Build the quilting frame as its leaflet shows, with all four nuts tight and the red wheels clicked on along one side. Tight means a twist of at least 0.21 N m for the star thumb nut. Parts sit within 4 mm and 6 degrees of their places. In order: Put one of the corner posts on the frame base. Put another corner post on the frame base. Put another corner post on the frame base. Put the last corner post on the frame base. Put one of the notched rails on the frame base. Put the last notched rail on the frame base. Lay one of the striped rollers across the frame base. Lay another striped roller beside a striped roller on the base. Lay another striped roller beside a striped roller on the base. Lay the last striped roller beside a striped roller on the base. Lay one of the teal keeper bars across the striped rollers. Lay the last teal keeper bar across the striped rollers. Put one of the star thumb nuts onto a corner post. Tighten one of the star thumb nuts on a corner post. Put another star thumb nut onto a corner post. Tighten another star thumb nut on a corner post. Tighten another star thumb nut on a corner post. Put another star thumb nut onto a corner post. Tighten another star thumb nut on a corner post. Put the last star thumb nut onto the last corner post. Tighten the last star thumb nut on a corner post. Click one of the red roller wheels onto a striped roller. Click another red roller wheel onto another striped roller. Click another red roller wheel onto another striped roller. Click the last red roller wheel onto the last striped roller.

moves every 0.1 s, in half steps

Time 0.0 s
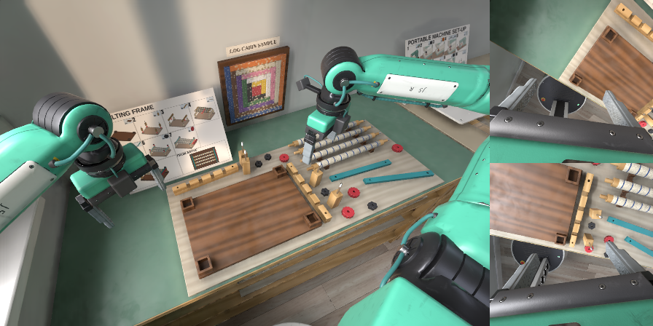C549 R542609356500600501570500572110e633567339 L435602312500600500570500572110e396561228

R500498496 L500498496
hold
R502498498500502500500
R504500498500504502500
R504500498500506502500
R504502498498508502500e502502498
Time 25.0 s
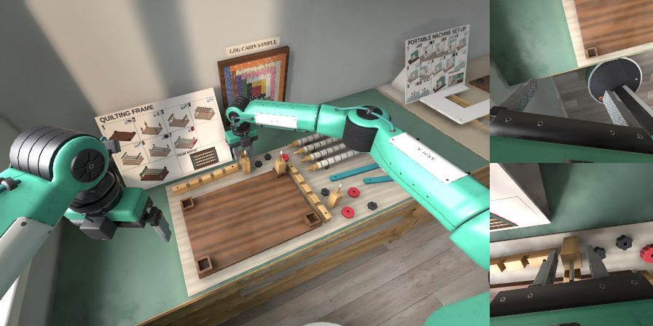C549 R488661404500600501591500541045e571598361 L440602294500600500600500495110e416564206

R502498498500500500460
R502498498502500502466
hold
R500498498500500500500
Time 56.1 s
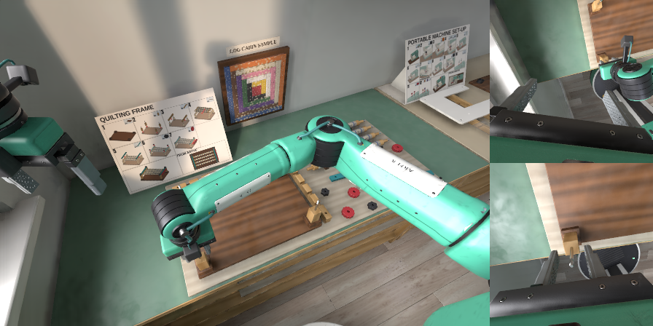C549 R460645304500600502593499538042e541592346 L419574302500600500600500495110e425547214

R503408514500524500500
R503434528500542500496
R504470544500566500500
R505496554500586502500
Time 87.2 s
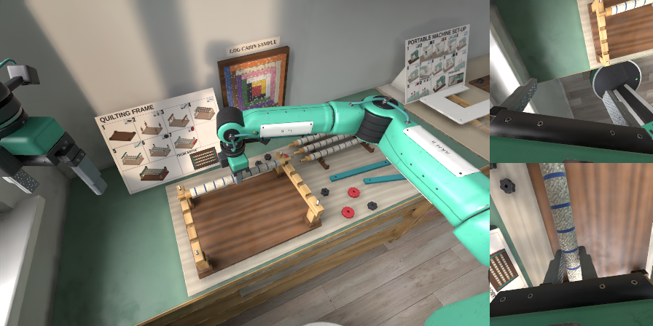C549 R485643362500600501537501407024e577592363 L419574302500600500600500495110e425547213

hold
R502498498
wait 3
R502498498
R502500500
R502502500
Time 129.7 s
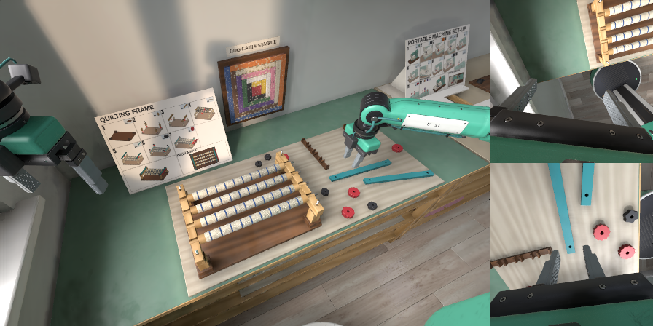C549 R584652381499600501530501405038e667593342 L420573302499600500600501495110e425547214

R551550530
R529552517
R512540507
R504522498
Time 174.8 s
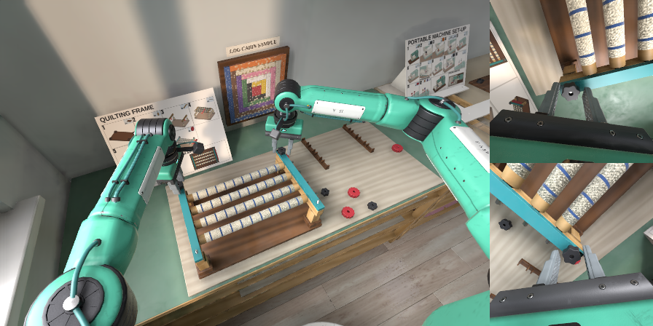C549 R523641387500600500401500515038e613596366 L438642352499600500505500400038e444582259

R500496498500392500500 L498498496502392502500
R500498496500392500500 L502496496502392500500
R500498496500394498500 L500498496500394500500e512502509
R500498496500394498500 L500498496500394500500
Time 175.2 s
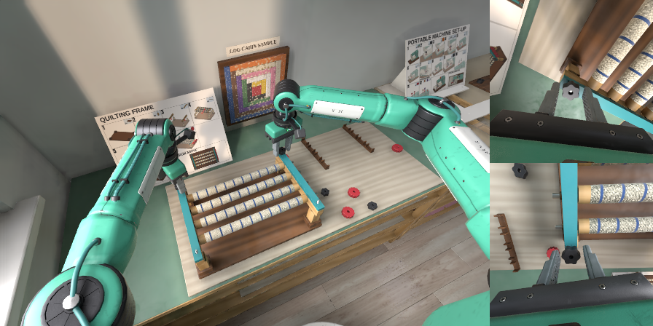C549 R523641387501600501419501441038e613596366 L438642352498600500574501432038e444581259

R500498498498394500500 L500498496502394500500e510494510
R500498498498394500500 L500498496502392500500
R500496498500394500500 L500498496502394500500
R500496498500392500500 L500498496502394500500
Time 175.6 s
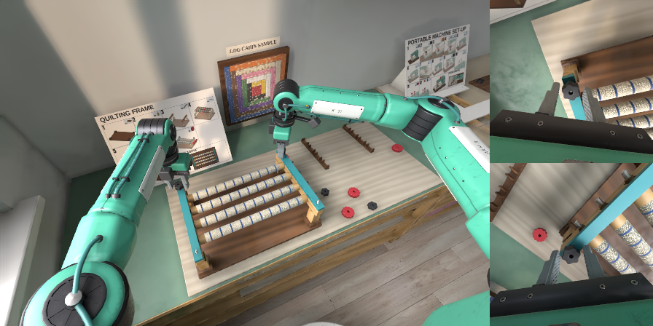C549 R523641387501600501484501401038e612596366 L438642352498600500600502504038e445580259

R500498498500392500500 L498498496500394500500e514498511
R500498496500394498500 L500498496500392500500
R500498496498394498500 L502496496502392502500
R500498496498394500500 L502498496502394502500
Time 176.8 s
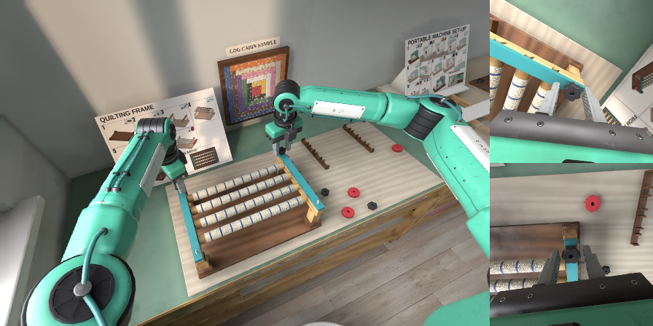C549 R523641387501600502582498557038e613595366 L438642352499600499428500569038e447576260

R498496498500412500500 L500500496500412500500
R500496498500434500500 L502498496500434500500
R500496498500464502500 L500498496500464500500
L498498496502488498500
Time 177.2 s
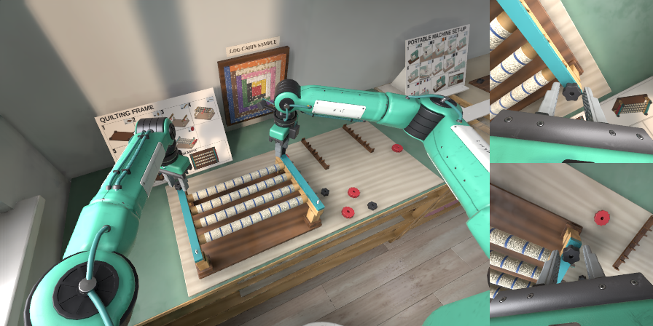C549 R523641387499600502553499585038e613595366 L438642352499600499407500536038e448575260

R500496496 L500498496
R502496496500500500500
hold
R500498498500500500462 L500498498500500500462
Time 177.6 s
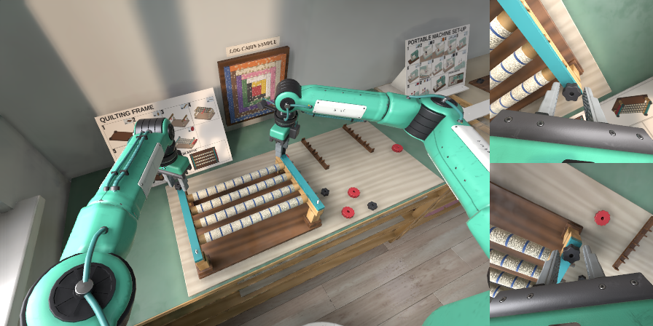C549 R523640387499600502553499585038e614595366 L438642352500600499407500536037e447575260

L500498496
hold
hold
R500498498500504500500 L500498496500504500500
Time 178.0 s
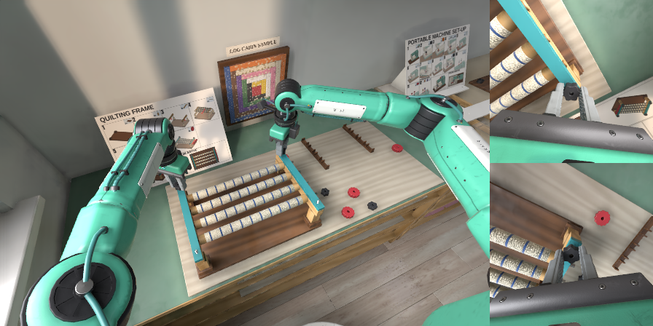C549 R523640387499600502553499585025e613595366 L438642352500600499407500536025e447575260

R500498498500524500500 L500498496500524500500
R500498498500550500500 L500498496500550500500
R500498496500576500500e496496500 L500498496500576500500e506510506
R500498496500596500500 L500498496500596500500
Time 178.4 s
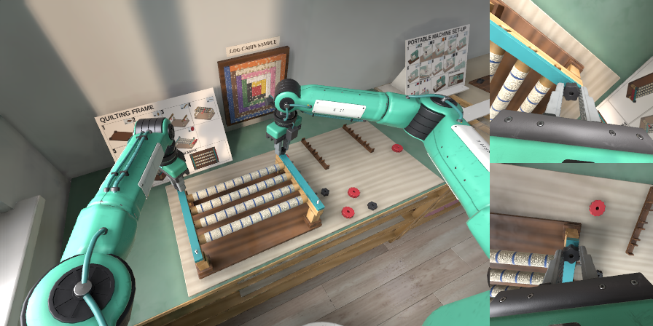C549 R523640387500600502583499556025e613595366 L438642352500600499429500571025e447576260

R500498496500604500500 L502498496500606500500
R500498498500606500500 L500498496500608500500e504514506
R500498496500606500500 L500498496500608500500
R500498496500608500500 L502498496500608500500
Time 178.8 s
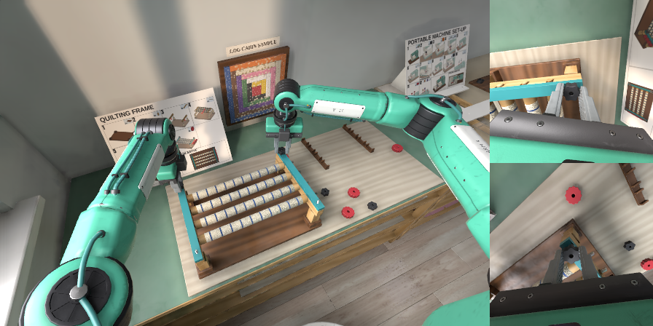C549 R523640387500600501598500482025e613595366 L438642352499600500500500600025e446577259

R500498496500608500500 L500498496500608500500e504512506
R500498496500606500500 L500498496500608498500
R500498496500606500500 L500498496498608498500
R500498496500608500500e494498498 L500498494500606500500e504510506
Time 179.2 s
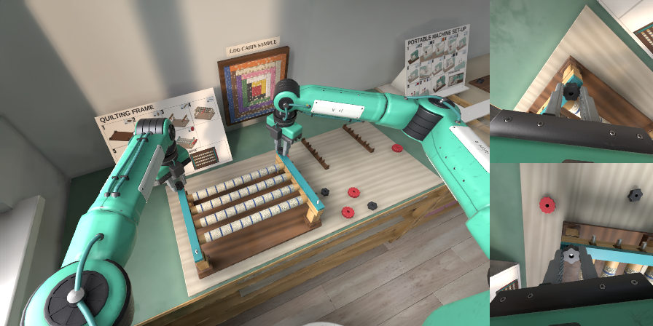C549 R523641387501600501557500418025e612596366 L438642352499600500571501570025e445579259

R500498496500608500500 L502498494500606500500
R500498496500606500500 L500498494500608500500
R500498496500606500500 L500498496498608500500e508514508
R500498496500608500500 L500498496498608500500
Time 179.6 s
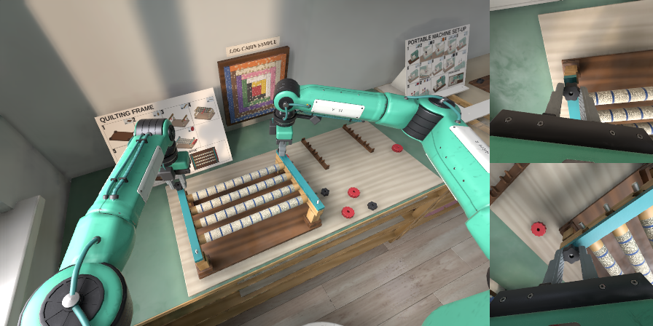C549 R523641387500600500482500402025e613596366 L438642352499600501600501500025e444580258

R500498496500608500500 L502498496500608500500
R500500496500606500500 L500498494500608500500e504508506
R500500496500606500500 L500498494500608500500
R500500498500606500500 L502498496498608500500
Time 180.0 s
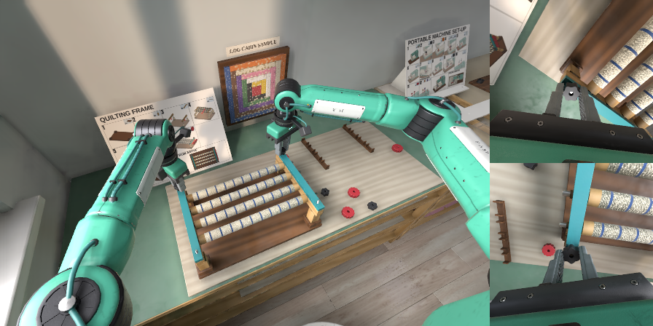C549 R523641387499600500418499442025e613596366 L438642352500600501570501429025e444581258

R500500498500608500500e496500500 L502498496498608500500e512510511
R500500498500608500500 L500498496498608500500
R500500496500606500500 L500498494500608500500
R500500498500606500500 L500498494500608500500
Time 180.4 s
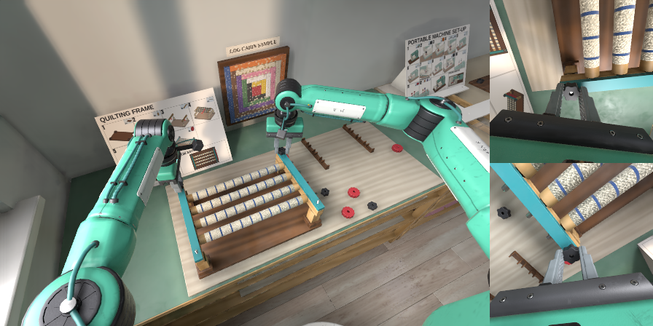C549 R523641387499600500401499516025e613596366 L438642352500600501499501400025e444582258

R500500498500608500500 L500498494498608500500e510510508
R500500498500608500500 L500498496498606500500
R500500498500606500500 L500498496498608500500e514508511
R500500498500604500500 L500498496500604500500
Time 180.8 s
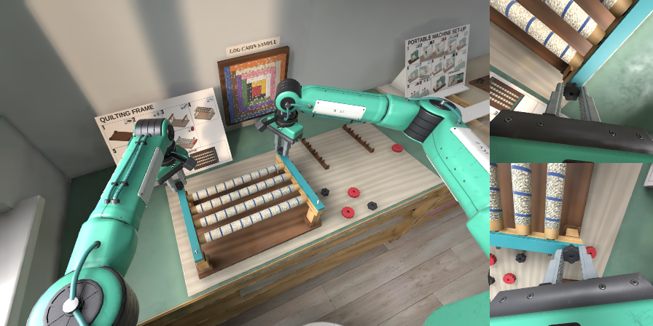C549 R523641387498600501441499581025e613597366 L438642352501600500429500430025e444584259

R500500498500588500500e492496502 L500498496500588500500
R500500498500566500500 L500498496500566500500e510502508
R500500498500536500500 L500498496500538500500
hold
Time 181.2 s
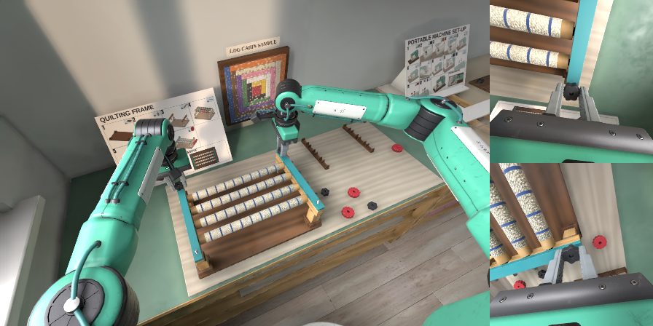C549 R523641387499600501478499597025e614596366 L438642352501600500407500464025e444584259

R500500498500502500500
hold
R500500498500500500513 L500498496500500500513
hold
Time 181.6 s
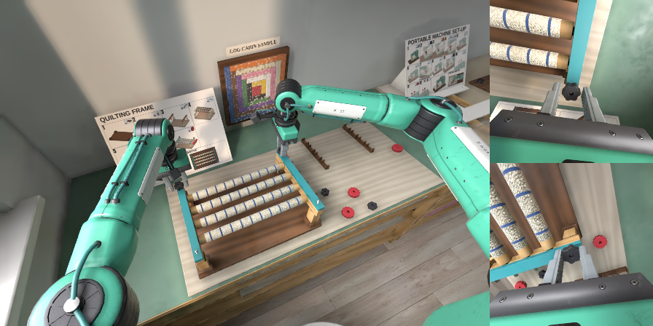C549 R523641387499600501479499598037e613596366 L438642352501600500407500464038e444584259

hold
R500496496
R500496496500494500500 L500498496500496500500
R500496498502474500500 L500498496500476500500
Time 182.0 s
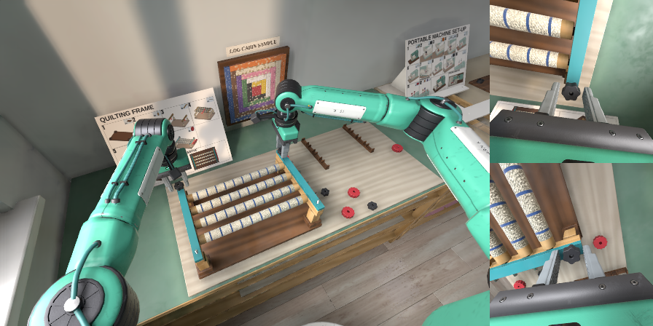C549 R523641387499600501475499597038e614596366 L438642352501600500408500461038e444584259

R500496498502450500500 L500498496500450500500
R500496496502422500500 L500498496500422500500
R500498496502402500500 L500498496500402500500e508498508
R500498498502394500500 L502498496500392500500
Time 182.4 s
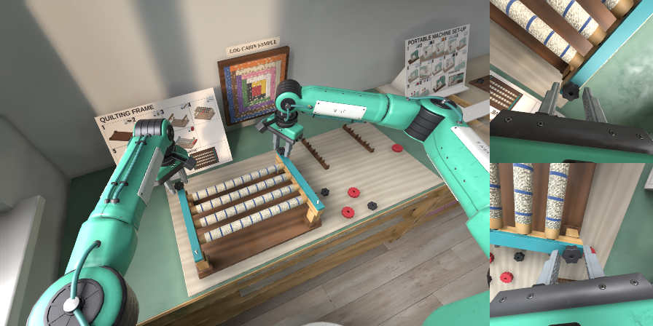C549 R523641387498600501425498566038e614596366 L438642352501600500446500416038e444583259

R500498498502392500500 L502498496498390500500
R500498498502390498500 L500498496498390500500e510504506
R500498498502390498500 L500498496500392500500
R498496496502390500500 L500498496500392500500e508496508
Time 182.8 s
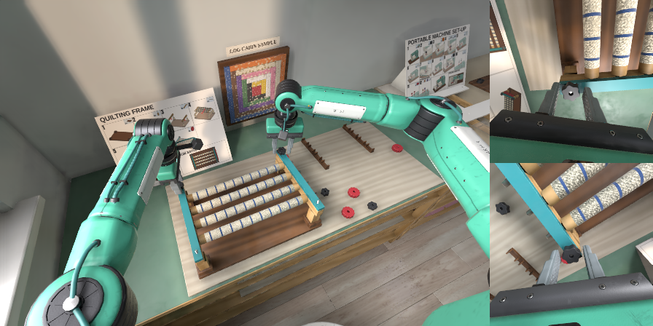C549 R523641387499600501400499492038e614596366 L438642352501600500522500403038e444583259

R500496496502392500500 L500498496498390500500
R500496498502392500500 L500496498498390500500
R500498498500390500500 L500498496500390500500e506500506
R500498496500390500500 L500498496500390500500
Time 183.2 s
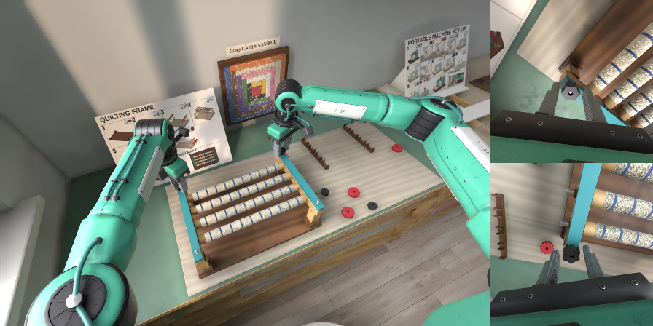C549 R523641387498600501436499423038e614596366 L438642352501600500586499449038e445582259

R500498496502390500500 L500496496500390500500
R500498496502390500500 L500498496498392500500e512500509
R500498498502390500500 L500500496498392500500
R500496498502392500500e494494502 L500498496500390500500e508494506
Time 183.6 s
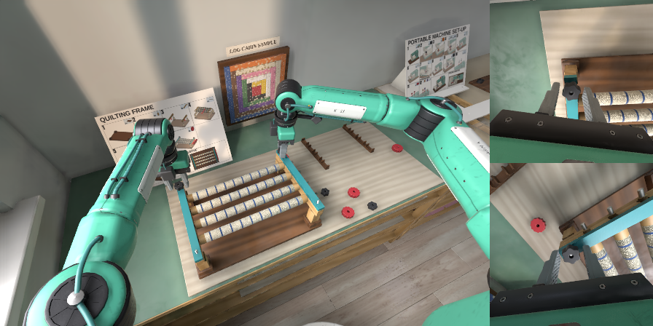C549 R523641387498600501511501401038e614596366 L438642352501600500597499525038e445580259

R500496498502392500500 L500498496500390500500
R500496496502390500500 L498496496500390500500
R500498496502390500500 L500498496500390500500e508500508
R500500498502390498500 L500498496500392500500
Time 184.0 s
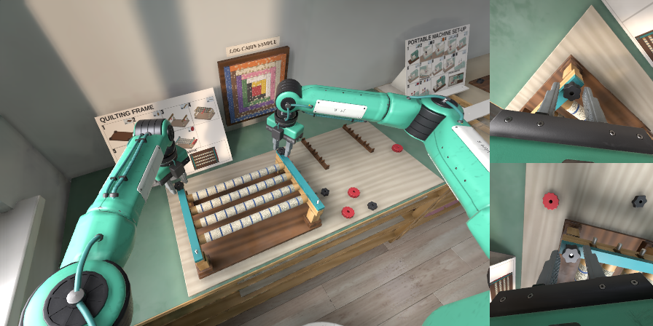C549 R523641387498600501579502439038e614596366 L438642352500600500549500587038e445579259

R500500498502392498500 L502496496500392500500
R500498496500392500500 L500498496498390500500e514498509
R500496496500390500500 L500498496498390500500
R500496498502390500500 L500498496500390500500
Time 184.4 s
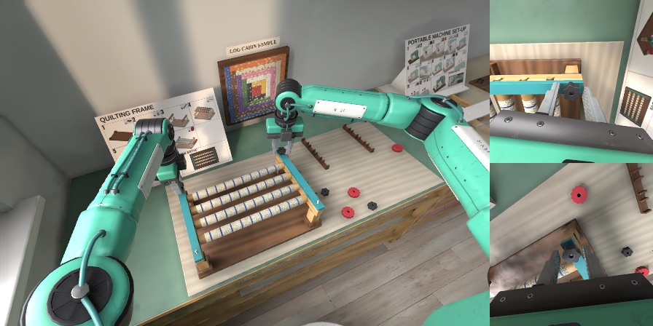C549 R523641387498600501599502514038e614596366 L438642352500600499472501596038e446577259

R500498498502394500500 L502500496500394500500e510498506
R500498496502410500500 L500498496500412500500
R500498496502432498500 L500496496500434500500
R500498496500462498500 L500496496500462500500
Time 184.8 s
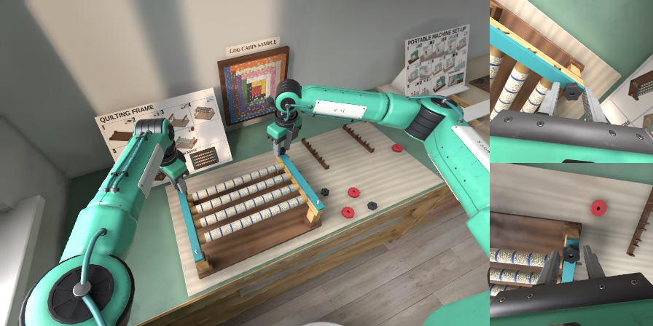C549 R523641387499600501575500567038e614596366 L438642352501600500423501564038e447576259

R500498498500488498500
hold
hold
R500496496500500500462 L502498496500500500462
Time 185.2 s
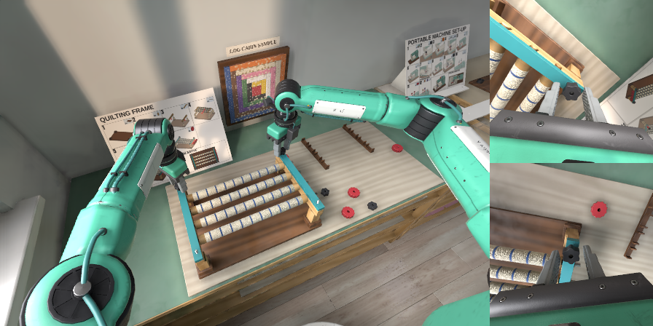C549 R523641387499600501574500568038e613596366 L438642352501600500422501562035e447576259

hold
L500498496
hold
R500498498500504500500 L500498496500504500500
R500498498500524500500e492492502 L500498496502524500500
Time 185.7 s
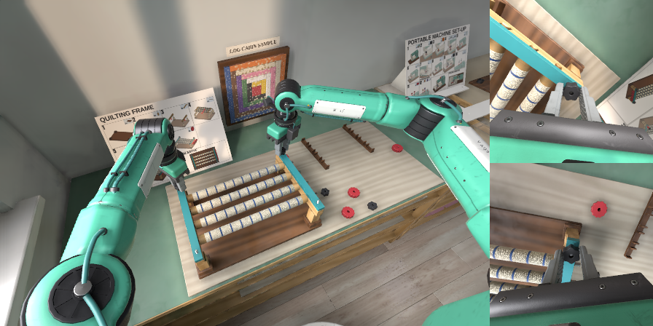C549 R523641387499600501574500567027e613596366 L438642352501600500422501563027e447576260

R500498496500550500500 L500498496502550500500
R500498496500578500500 L500498496502578500500e502512506
R500498498500598500500 L500498496500598500500
R500498498500608500500 L500498496502608500500e502512504
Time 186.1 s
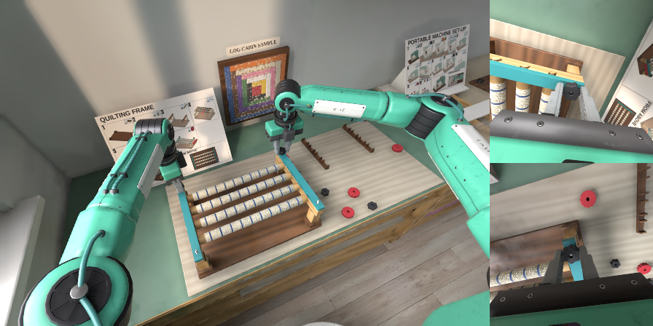C549 R523641387500600501598500522027e613594366 L438642352500600500464500593027e446577259

R500498496500610500500 L500498496502610500500
R500498496500610500500 L500498496502608498500
R500498498500610500500 L502498498500608498500e508514508
R500498498500610500500 L502498496502610500500
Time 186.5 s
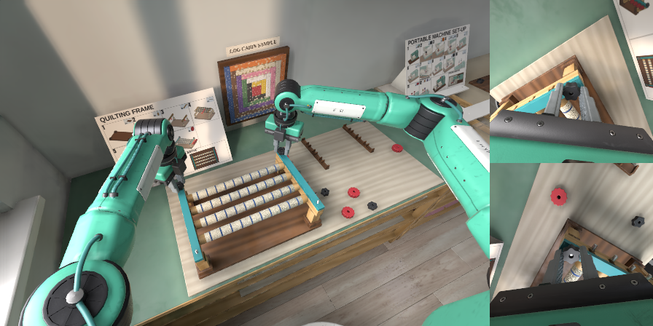C549 R523641387500600501583501445027e613595366 L438642352501600500541500591027e445579259

R500498498500610500500 L502498496502610500500
R500498496500608500500 L500498496502608498500e504512506
R500498496500608500500 L500498498500608498500
R500498496500610500500 L502498498500610498500
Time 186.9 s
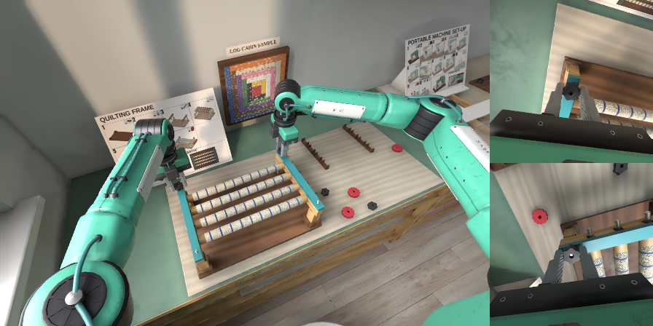C549 R523641387500600501519501402027e613596366 L438642352500600500594500534027e445580259

R500498498500610500500 L502498496502610498500e504512506
R500498496500610500500 L502498496502610498500
R500498496500610500500e498500500 L502498494502608498500
R500498496500610500500 L502498496500608498500
